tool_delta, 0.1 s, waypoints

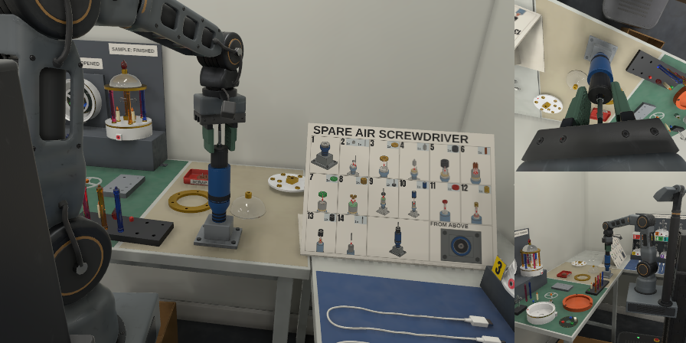R -71 216 711, 0 100 0, -91 0 -42, 35. Base. Camera 447, 2 36 93, 100 -5 0

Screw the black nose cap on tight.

R500500500500500554490 B500500500
